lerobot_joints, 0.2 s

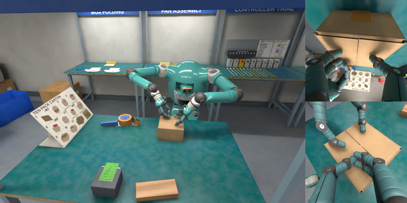R joints 105 67 -77 110 89 -39 93, 557 -31 127, 30 62 -73, 90 -44 0, 0, tips 0 -8 143, 12 2 146, -12 1 142. L joints 98 56 -59 89 -76 65 64, 582 42 127, 6 -58 -81, 97 22 -8, 65, tips 0 41 145, 12 -41 146, -12 -41 146. Torso joints 378. Base. Camera 1510 233 765, -82 -33 -46, -37 93 -1
{"right_j1.pos": 105.2, "right_j2.pos": 67.4, "right_j3.pos": -76.9, "right_j4.pos": 109.9, "right_j5.pos": 89.2, "right_j6.pos": -39.5, "right_j7.pos": 93.4, "right_grip.pos": 0, "right_thumb_x.pos": 0.0, "right_thumb_y.pos": -7.7, "right_thumb_z.pos": 143.5, "right_index_x.pos": 11.5, "right_index_y.pos": 1.7, "right_index_z.pos": 145.6, "right_middle_x.pos": -11.5, "right_middle_y.pos": 0.5, "right_middle_z.pos": 142.0, "left_j1.pos": 98.1, "left_j2.pos": 56.5, "left_j3.pos": -59.5, "left_j4.pos": 88.8, "left_j5.pos": -76.2, "left_j6.pos": 65.4, "left_j7.pos": 63.9, "left_grip.pos": 51, "left_thumb_x.pos": 0.0, "left_thumb_y.pos": 40.9, "left_thumb_z.pos": 145.3, "left_index_x.pos": 11.5, "left_index_y.pos": -41.1, "left_index_z.pos": 146.3, "left_middle_x.pos": -11.5, "left_middle_y.pos": -40.7, "left_middle_z.pos": 146.5, "t1.pos": 377.6, "forward.pos": 0.0, "left.pos": 0.0, "turn_left.pos": 0.0}

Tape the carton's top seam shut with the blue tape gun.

{"right_j1.pos": 105.2, "right_j2.pos": 71.4, "right_j3.pos": -75.4, "right_j4.pos": 111.2, "right_j5.pos": 94.1, "right_j6.pos": -41.9, "right_j7.pos": 88.1, "right_grip.pos": 12, "right_thumb_x.pos": 0.0, "right_thumb_y.pos": -23.3, "right_thumb_z.pos": 145.0, "right_index_x.pos": 11.5, "right_index_y.pos": 16.7, "right_index_z.pos": 147.1, "right_middle_x.pos": -11.5, "right_middle_y.pos": 21.1, "right_middle_z.pos": 147.0, "left_j1.pos": 97.9, "left_j2.pos": 56.0, "left_j3.pos": -59.9, "left_j4.pos": 88.2, "left_j5.pos": -76.4, "left_j6.pos": 65.6, "left_j7.pos": 63.8, "left_grip.pos": 52, "left_thumb_x.pos": 0.0, "left_thumb_y.pos": 41.9, "left_thumb_z.pos": 145.9, "left_index_x.pos": 11.5, "left_index_y.pos": -41.1, "left_index_z.pos": 147.1, "left_middle_x.pos": -11.5, "left_middle_y.pos": -41.1, "left_middle_z.pos": 146.6, "t1.pos": 377.0, "forward.pos": 0.0, "left.pos": 0.1, "turn_left.pos": 0.0}
